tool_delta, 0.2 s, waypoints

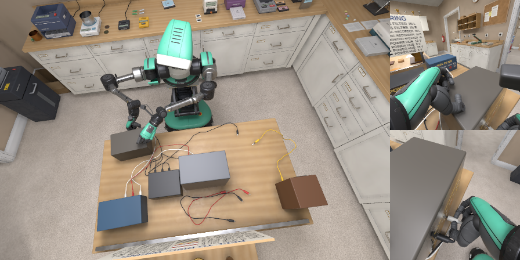R -451 1078 494, 35 87 -36, -93 29 -21, 1, tips 18 35 107, 18 56 109, 7 46 62, -10 43 55, -22 42 50. L -390 964 400, -63 76 -15, 16 32 93, 16, tips 22 -25 105, 17 -69 108, 6 -43 74, -10 -40 66, -22 -39 60. Base. Camera 1110, -5 90 43, 100 5 0

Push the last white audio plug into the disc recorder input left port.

R501500501499499502499t501512494i503488492m500500499r500500499l500500500 L498503511501499501508t496509500i500500499m500500500r500500500l500500500 B500500500
